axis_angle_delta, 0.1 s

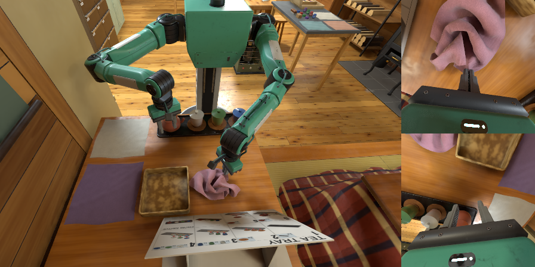R 598 -258 176, 0 1 -100, 42 -91 -1, 46. L 740 -27 40, -1 0 -100, -92 -40 1, 2. Base. Camera 1104 -180 725, -64 7 -76, 9 100 2

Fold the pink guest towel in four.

right position: 0.0 0.0 0.0
left position: -0.3 0.4 2.2; rotation: 0.12 0.12 0.98 0.5; gripper: 0.4
